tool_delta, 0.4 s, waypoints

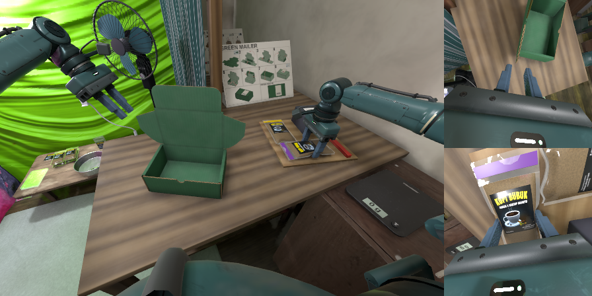R 316 399 457, 0 100 -1, -16 1 99, 65. L -280 243 436, 52 85 -5, -11 0 -99, 26. Base. Head -14 41. Camera 435, 0 66 75, 100 0 0

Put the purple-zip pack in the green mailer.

R510493409500500501499 L500500500
